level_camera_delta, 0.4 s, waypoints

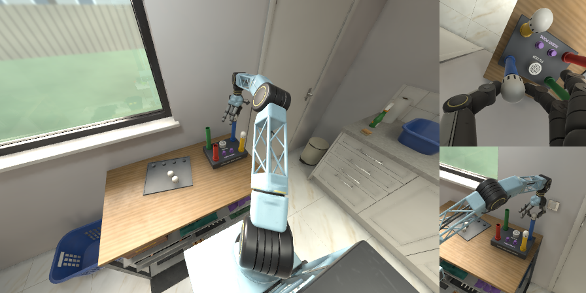R 118 622 988, -4 100 -4, -63 -5 -78, 36, tips 0 -31 175, 30 94 176, 0 29 177, -30 108 170. Base. Camera 938, 0 69 72, 100 0 0

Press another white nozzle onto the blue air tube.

R500509500500500500485t500533486i500500500m500450473r500500500 B500500500
